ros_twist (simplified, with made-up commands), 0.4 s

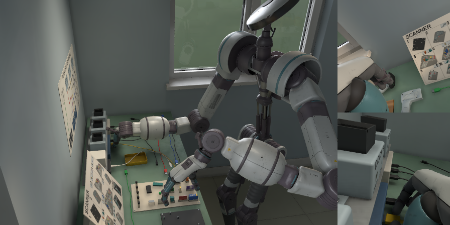R 607 -588 747, 31 -22 -92, -49 -87 5, 4, tips 23 40 133, 27 73 136, 9 56 79. L 604 273 1052, 0 0 -100, -100 0 0, 119, tips 21 13 152, 30 -130 154, 6 -130 154. Base. Camera 1070 1058 1911, -40 -78 -49, -89 46 1

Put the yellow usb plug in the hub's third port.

right_twist: {linear: {x: -0.032, y: 0.005, z: -0.013}, angular: {x: -0.31, y: 0.14, z: 0.28}}
right_gripper: {position: 0.010}
right_thumb: {thumb_x: -0.001, thumb_y: -0.009, thumb_z: 0.000}
right_index: {index_x: -0.001, index_y: 0.011, index_z: 0.000}
right_middle: {middle_x: 0.000, middle_y: 0.000, middle_z: 0.000}
left_twist: {linear: {x: 0.000, y: 0.000, z: 0.000}, angular: {x: 0.00, y: 0.00, z: 0.00}}
left_gripper: {position: 0.119}
left_thumb: {thumb_x: 0.000, thumb_y: 0.000, thumb_z: 0.000}
left_index: {index_x: 0.000, index_y: 0.000, index_z: 0.000}
left_middle: {middle_x: 0.000, middle_y: 0.000, middle_z: 0.000}
cmd_vel: {linear: {x: 0.000, y: 0.000}, angular: {z: 0.000}}
